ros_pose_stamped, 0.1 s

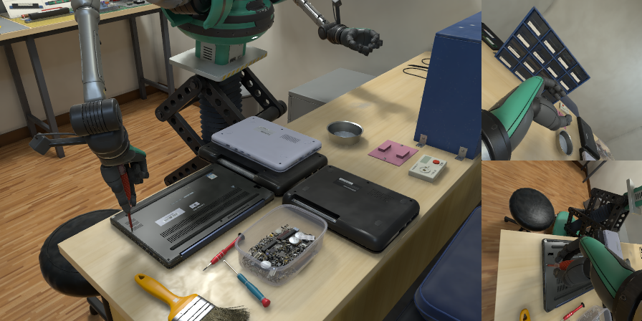R 205 -646 89, 23 -6 -97, -66 73 -20, 10, tips 16 32 124, 24 59 125, 6 56 125, -10 43 56, -22 42 51. L 363 212 207, 37 -93 -2, -93 -36 -3, 42, tips 15 -18 124, 23 -75 126, 6 -75 125, -10 -40 66, -21 -39 60. Base. Camera 764 -1092 584, -47 72 -51, 84 54 -2
right_pose: {position: {x: 0.2052, y: -0.6462, z: 0.0894}, orientation: {x: -0.364, y: 0.924, z: -0.069, w: 0.097}}
right_gripper: {position: 0.0097}
right_thumb: {thumb_x: 0.0163, thumb_y: 0.0325, thumb_z: 0.1242}
right_index: {index_x: 0.0243, index_y: 0.0585, index_z: 0.1254}
right_middle: {middle_x: 0.0062, middle_y: 0.0558, middle_z: 0.1248}
right_ring: {ring_x: -0.0098, ring_y: 0.0435, ring_z: 0.0558}
right_little: {little_x: -0.0216, little_y: 0.0423, little_z: 0.0505}
left_pose: {position: {x: 0.3629, y: 0.2118, z: 0.2067}, orientation: {x: 0.584, y: -0.412, z: 0.585, w: 0.385}}
left_gripper: {position: 0.0418}
left_thumb: {thumb_x: 0.0145, thumb_y: -0.0181, thumb_z: 0.1245}
left_index: {index_x: 0.0232, index_y: -0.0748, index_z: 0.1256}
left_middle: {middle_x: 0.0059, middle_y: -0.0749, middle_z: 0.1254}
left_ring: {ring_x: -0.0102, ring_y: -0.0404, ring_z: 0.0661}
left_little: {little_x: -0.0214, little_y: -0.0388, little_z: 0.0596}
base: {forward: 0.0000, left: 0.0000, turn_left: 0.000}

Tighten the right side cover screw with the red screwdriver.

right_pose: {position: {x: 0.2053, y: -0.6465, z: 0.0866}, orientation: {x: -0.270, y: 0.956, z: -0.078, w: 0.089}}
right_gripper: {position: 0.0006}
right_thumb: {thumb_x: 0.0186, thumb_y: 0.0488, thumb_z: 0.1190}
right_index: {index_x: 0.0228, index_y: 0.0494, index_z: 0.1218}
right_middle: {middle_x: 0.0060, middle_y: 0.0520, middle_z: 0.1227}
right_ring: {ring_x: -0.0099, ring_y: 0.0436, ring_z: 0.0557}
right_little: {little_x: -0.0212, little_y: 0.0424, little_z: 0.0505}
left_pose: {position: {x: 0.3632, y: 0.2113, z: 0.2067}, orientation: {x: 0.584, y: -0.412, z: 0.584, w: 0.385}}
left_gripper: {position: 0.0420}
left_thumb: {thumb_x: 0.0146, thumb_y: -0.0182, thumb_z: 0.1245}
left_index: {index_x: 0.0232, index_y: -0.0749, index_z: 0.1255}
left_middle: {middle_x: 0.0059, middle_y: -0.0750, middle_z: 0.1254}
left_ring: {ring_x: -0.0102, ring_y: -0.0405, ring_z: 0.0656}
left_little: {little_x: -0.0211, little_y: -0.0388, little_z: 0.0596}
